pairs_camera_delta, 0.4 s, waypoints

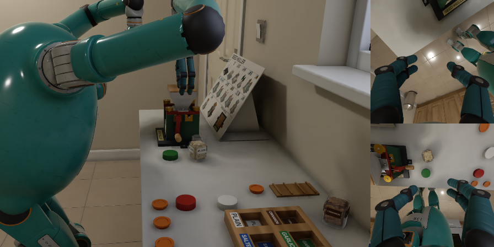R -7 -109 1038, -2 95 31, 23 31 -92, 59, tips 0 -39 145, 12 38 146, -12 38 146. L -192 -224 1373, -2 95 32, -46 27 -84, 59, tips 0 39 145, 12 -38 147, -12 -38 146. Base. Camera 1284, 2 -95 -32

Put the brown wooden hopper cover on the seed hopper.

done
